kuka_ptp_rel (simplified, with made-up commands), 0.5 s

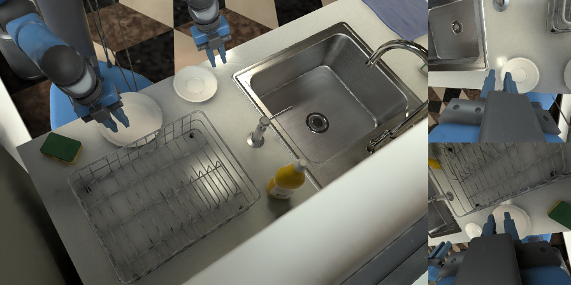R joints 4 17 104 16 -104 25, 579 -191 189, 29 25 -92, -34 -88 -35, 21. L joints -13 15 103 -13 -101 -16, 564 154 159, 30 15 -94, -37 -89 -26, 21. Torso joints 845. Camera 989 -376 998, -25 37 -89, 66 74 12

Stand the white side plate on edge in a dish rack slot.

R: PTP_REL {A1 2.00, A2 -19.20, A3 13.89, A4 6.07, A5 17.58, A6 11.14}
L: PTP_REL {A1 -3.99, A2 -12.35, A3 9.16, A4 -5.49, A5 13.79, A6 -10.70}
